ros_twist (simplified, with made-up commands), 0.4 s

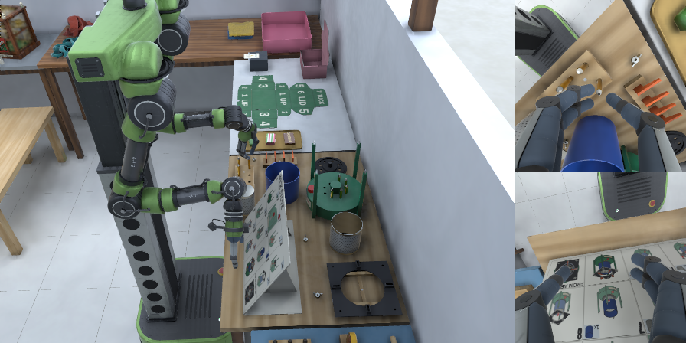R 269 -289 139, 0 0 -100, 9 100 0, 87, tips 0 -53 146, 12 52 147, -12 52 147. L 316 271 112, 0 0 -100, 72 69 0, 16, tips 0 17 145, 12 -16 146, -12 -16 146. Base. Camera 355 -1271 1327, 0 76 -65, 100 -3 -4

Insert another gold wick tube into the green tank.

right_twist: {linear: {x: 0.000, y: 0.000, z: 0.000}, angular: {x: 0.00, y: 0.00, z: 0.00}}
right_gripper: {position: 0.088}
right_thumb: {thumb_x: 0.000, thumb_y: 0.000, thumb_z: 0.000}
right_index: {index_x: 0.000, index_y: 0.000, index_z: 0.000}
right_middle: {middle_x: 0.000, middle_y: 0.000, middle_z: 0.000}
left_twist: {linear: {x: 0.007, y: 0.001, z: -0.049}, angular: {x: 0.00, y: 0.00, z: 0.00}}
left_gripper: {position: 0.002}
left_thumb: {thumb_x: 0.000, thumb_y: -0.016, thumb_z: 0.000}
left_index: {index_x: 0.000, index_y: 0.012, index_z: 0.000}
left_middle: {middle_x: 0.000, middle_y: 0.015, middle_z: 0.000}
cmd_vel: {linear: {x: 0.000, y: 0.000}, angular: {z: 0.000}}
